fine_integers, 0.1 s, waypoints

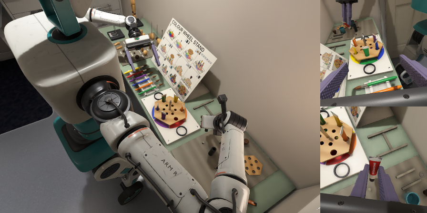R 410 -331 122, 33 38 -86, 73 -68 -2, 22. L 384 97 165, -25 -85 -47, -96 29 0, 128. Base. Camera -13 -482 787, 38 44 -82, 77 -63 2
41015,-33124,12213,-26015,-11162,-6927,2201,38411,9665,16529,12864,-17296,7781,12800,0,0,0

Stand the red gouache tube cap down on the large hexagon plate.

39687,-29039,11955,-23016,-12499,-8912,1229,38420,9692,16515,12869,-17299,7781,12800,0,2,4
